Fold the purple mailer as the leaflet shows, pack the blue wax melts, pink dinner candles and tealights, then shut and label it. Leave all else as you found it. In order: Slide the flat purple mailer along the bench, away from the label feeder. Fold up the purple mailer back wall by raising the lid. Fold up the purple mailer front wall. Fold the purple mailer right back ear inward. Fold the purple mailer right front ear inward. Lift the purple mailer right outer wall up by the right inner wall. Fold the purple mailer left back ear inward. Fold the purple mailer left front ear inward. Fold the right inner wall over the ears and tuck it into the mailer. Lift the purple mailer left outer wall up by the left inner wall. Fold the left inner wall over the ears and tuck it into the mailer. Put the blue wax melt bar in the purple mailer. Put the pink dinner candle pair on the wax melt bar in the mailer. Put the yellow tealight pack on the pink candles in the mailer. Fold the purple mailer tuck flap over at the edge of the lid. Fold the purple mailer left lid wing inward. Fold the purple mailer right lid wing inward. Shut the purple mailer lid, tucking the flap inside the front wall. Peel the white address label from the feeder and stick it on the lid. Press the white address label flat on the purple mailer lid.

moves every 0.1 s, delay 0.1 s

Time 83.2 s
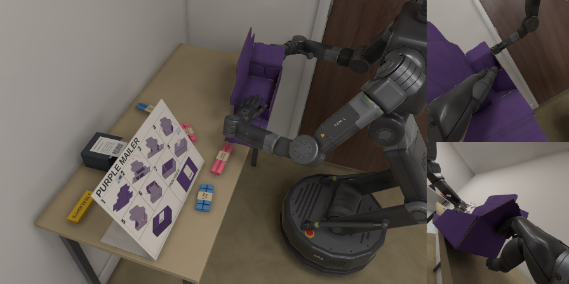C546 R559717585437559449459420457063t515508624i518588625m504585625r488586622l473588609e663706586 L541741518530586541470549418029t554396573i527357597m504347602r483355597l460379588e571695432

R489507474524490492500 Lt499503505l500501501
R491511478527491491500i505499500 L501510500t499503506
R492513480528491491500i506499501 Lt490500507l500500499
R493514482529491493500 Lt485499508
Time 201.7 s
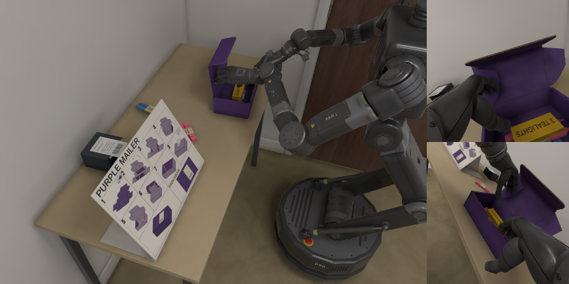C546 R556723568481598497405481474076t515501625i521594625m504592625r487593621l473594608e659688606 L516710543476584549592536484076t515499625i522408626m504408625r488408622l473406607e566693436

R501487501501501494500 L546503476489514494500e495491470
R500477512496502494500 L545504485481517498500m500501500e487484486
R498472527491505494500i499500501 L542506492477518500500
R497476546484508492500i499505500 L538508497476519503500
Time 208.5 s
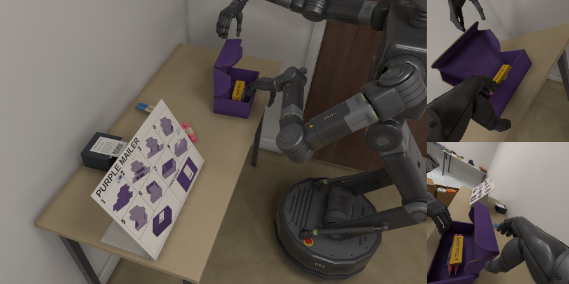C546 R515680586496595469435474428076t515501625i521592625m504593625r487593621l473594608e601650592 L547723534485598512570519431076t515499625i522408625m504408626r488408622l473406607e561687433

Lm500500499
R500501501 Lt500502500i501504502m500498500r500497500l500498499
R500508500 Lt500508500i502498502m500491500r500492500l499494497
R501518500 Lt500509500i502494501m500487500r500491500l499493497
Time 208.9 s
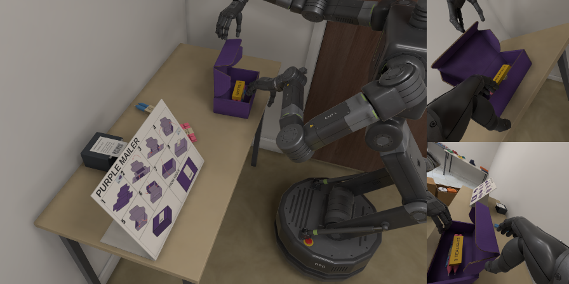C546 R516680586495595470435474428076t515501625i521592625m504593625r487593621l473594608e601651592 L548722534485598512570519431078t515500625i521407626m504407625r488406622l473405607e561687433

R503523500 Li502494500r500493500
R505520500 Li502496499m500496499
R512513498500499502500 Lt500501500m500501500
R519511496500499503500 Li501500500m500503500
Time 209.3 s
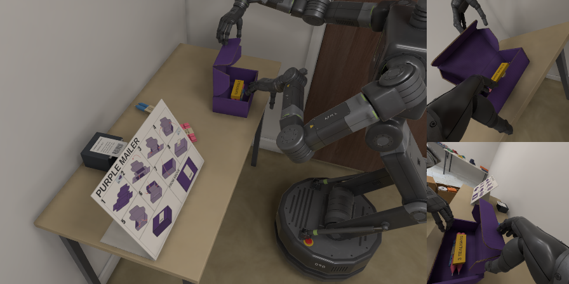C546 R517686586494595469435473429076t515501625i521592625m505593624r487593621l473594608e604657594 L548724534486598512570518431096t515508624i522399626m504395625r488398622l472399604e561688433

R524512495500498503500m499498502 Li501499500m500503501
R524513494500497503500 L499508499m500504501
R524514494501496503500e529523513 L499498499
R523516494501496504500m499496502e529521512 L498485498m500505501
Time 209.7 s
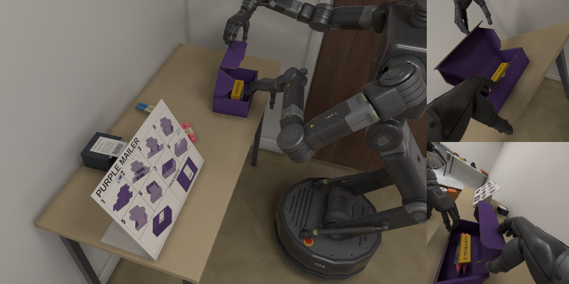C546 R525688584488594468439468427077t515501625i521593625m504595625r487593621l473594608e616668600 L548724534486598511570518431096t515508624i521398625m504395625r488398622l472399604e561687433

R523518494501497504500 L500479480i501500500m500506501
R523519493500497503500m500495502 L502480455i499500500m500503501
R523520492501497503500m499493501 L501483438m500499500
R521521492501497503500m499492501 L496479438500501498500e501477440
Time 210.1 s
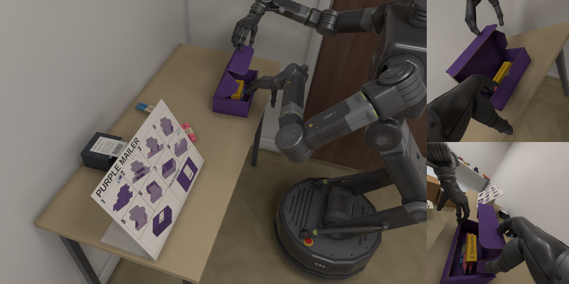C546 R534692583482592466445462425078t515501625i521593625m505596625r487593621l473594608e626675604 L549717524488599509570514430094t515508624i522399626m504400626r488398622l472399604e560683421

R519521494501497503500m499493501 L485468453499503497500
R518522496500497503500m499495501 L473456467498505497500
R512517497500498502500 L466450486497505496500
R506511499 L465452501497502496500
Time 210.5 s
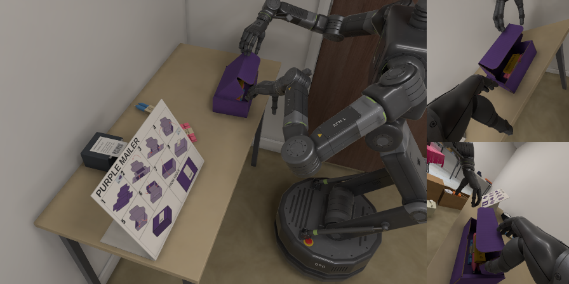C546 R541698580478591465451459423075t515501625i521593625m505591626r487593621l473594608e634681604 L543705507491599508568512427095t515508624i521398626m504398626r488398622l472399604e557671407

Rm498497500 L468458521496498495500
L471465539496495495500
Rm498498500 L478477554495495495500e477482568
R500502501 L484489560494495495500
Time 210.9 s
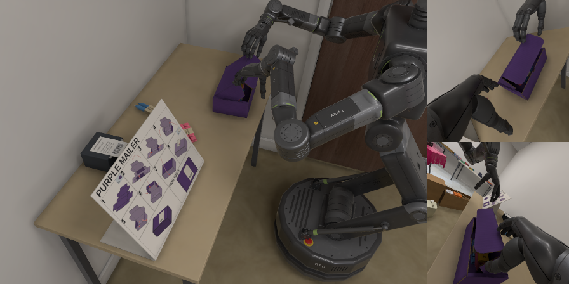C546 R541699580477591465451458423075t515501625i521593625m504591626r487593621l473594608e635681604 L531690516498600503570503429095t515508624i521398626m504398626r488398622l472399604e548663424

L492504563494498495500
Rm501499500 L499515564494500495500
L504523565494503495500
L506524563494504495500
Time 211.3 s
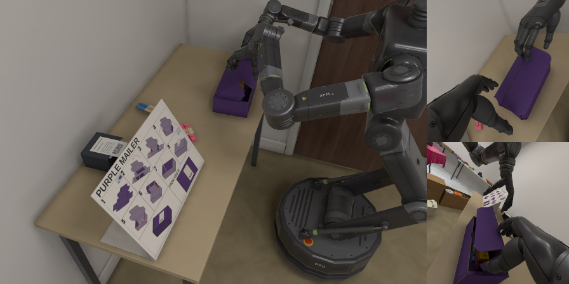C546 R541700580478591465451459423075t515501625i521593625m502591626r487593621l473594608e635681604 L528692540506600494571492430095t515508624i521398626m504398626r488398622l472399604e547660452

Rm502500500 L505519545
L503510522499501499500
Rm502499499
Rm501499499
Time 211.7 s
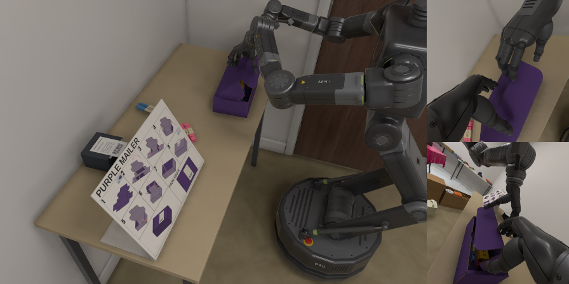C546 R541700581478591465451459423076t515501625i521593625m504592626r487593621l473594608e635681604 L530698555510599489568485429095t515508624i521398626m504398626r488398622l472399604e551660464

hold
hold
hold
R502499499m501500501
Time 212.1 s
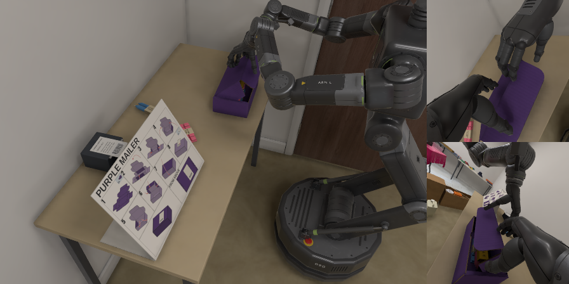C546 R541700580478591465451459423076t515501625i521593625m504592625r487593621l473594608e635681604 L530698554509599489569486429095t515508624i521398626m504398626r488398622l472399604e551660464

R502499498
Rm500500501
hold
R501499498
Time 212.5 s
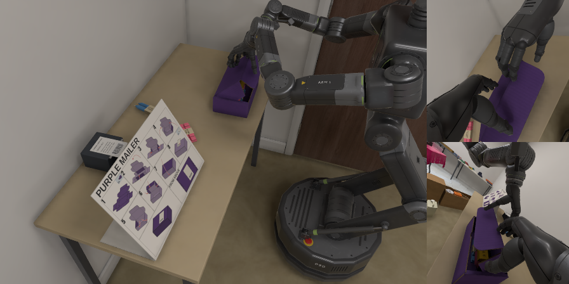C546 R542700580478591465451459423076t515501625i521593625m504592626r487593621l473594608e635682604 L530698554509599489569486429095t515508624i521398626m504398626r488398622l472399604e551660464

hold
Rm501500500 L500501500
L500507502500501500500
Rm501500499 L501512503501501501500
L501515501502498502500
R499499500 L501514498502495502500
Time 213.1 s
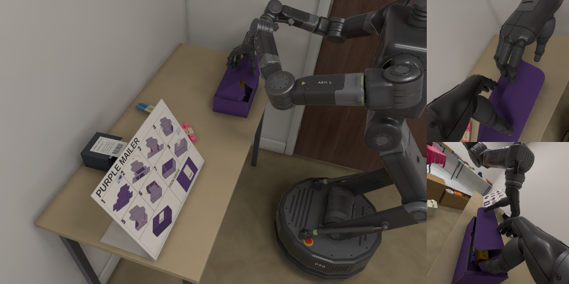C546 R542700580478591465451459423076t515501625i521593625m504593625r487593621l473594608e635682604 L529701555509599490568487428095t515508624i521398626m504398626r488398622l472399604e552662464

R495501505500501501500m500499500 L499511496502494502500
R491502509499502501500 L497509496503493502500
R490505511499503501500 L496510496503493503500e500505495
R492507508500503500500i499498501 L496511497504494504500
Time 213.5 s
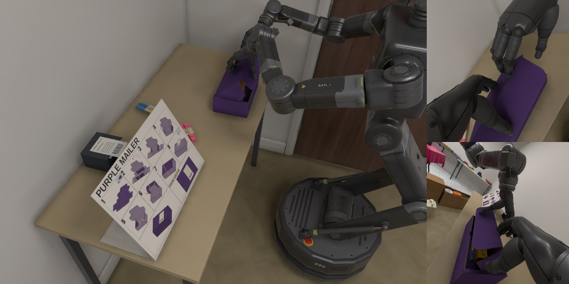C546 R540701582477591465450458424076t515501625i522593625m505592625r487593621l473594608e633681604 L529706555507600494574491434096t515509624i521397625m504398626r488398622l472399604e552665463

R498510503502503499500 L497513497505496505500i499501500
R504511498503503498500 L499516497507499507500
R510512496504503497500 L500518498508502509500t500498501
R511510495504503498500 L501516498507503508500
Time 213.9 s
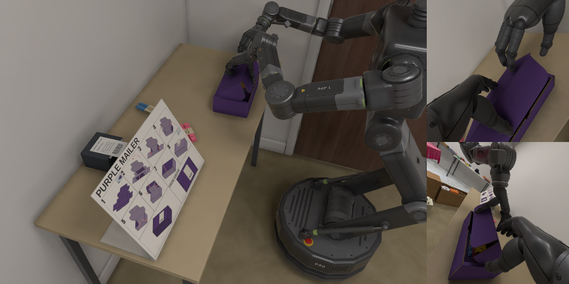C546 R539705584477592468446460425075t515501625i521592626m505592625r487593621l473594608e635682604 L527711555499600501577501437096t516510624i520399626m504398626r488398622l472399604e553670458

L501511499505502505500t499498501i501497499
Lt499493502i501499500m500501500r500505500l501503502
Ri500500499 Lt499492502i501500500m500502500
Lt499492502i501502501m500503500r500505500l500503502
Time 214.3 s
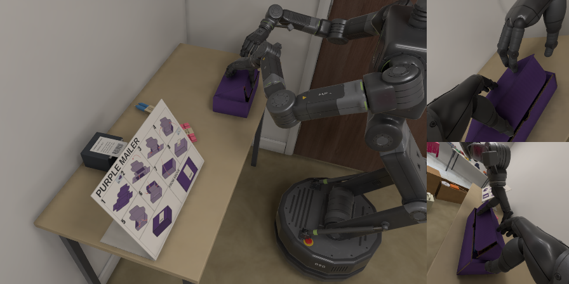C546 R541707583478593471444463426075t515501625i521592626m505592625r487593621l473594608e637683604 L527714555493599507576510435096t515509624i520399626m504398625r488400622l472400605e553672456

Li500504501l500502501
Ri500501500 Lm500502500r500502500
Lt500497501i500502501
R500498499 Lt501499500i501501500
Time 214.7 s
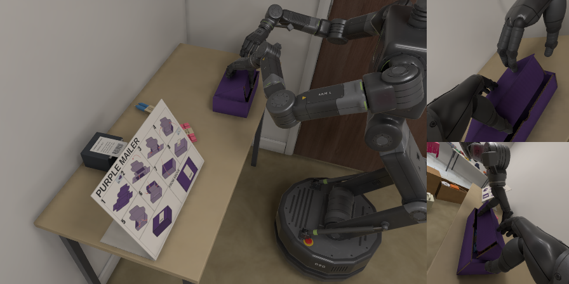C546 R541707583478593471444463425076t515501625i521592625m505592625r487593621l473594608e637683604 L527714555493599507576510435091t515506625i520400626m504401625r488404622l473404606e553672456

Lt501499500i501500500m500499500
Lt501500500
Lt499500500
hold
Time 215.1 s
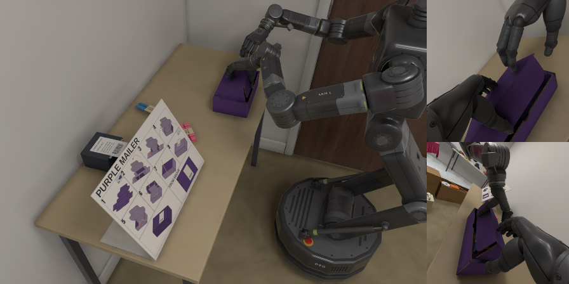C546 R541707583478593471444463425076t515501625i521593625m505592625r487593621l473594608e637683604 L527714555493599507576510435093t516508624i521398625m504401625r488404622l473404607e553672456

Li500501500
L501500499499501500500t499499500m500499500
R503501498501501499500 L503500500500505501500
R504504498 L505501501502510502500
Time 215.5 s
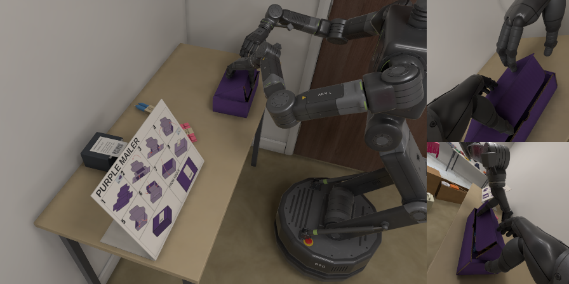C546 R541707583478593471444463426076t515501625i521593625m505592625r487593621l473594608e637683604 L527714555493599507575510434095t516509624i520398625m504400626r488404622l473404607e553672456

R506507498502502498500 L507501502503513502500
R506508498502502498500 L508501502503513502500
R507510497503502498500 L508500502502511501500t498499500
R508511497503502498500i501498501 L508500500500508500500
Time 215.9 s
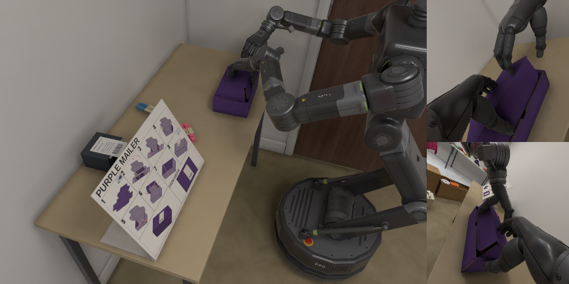C546 R543710583479594474442467426076t515501625i521594625m505592625r487593621l473594608e640684604 L530715556491599512563515424096t516509624i520397625m504400625r488404622l473404607e553673452

R508514496504503497500 L510490488t499499501i501501501
R508517496504504496500 L513478472500502500500m500498500r500493500l499494497e492491472
R508518495505504496500i500497500 L512470454
R507518495505504496500 L508470445
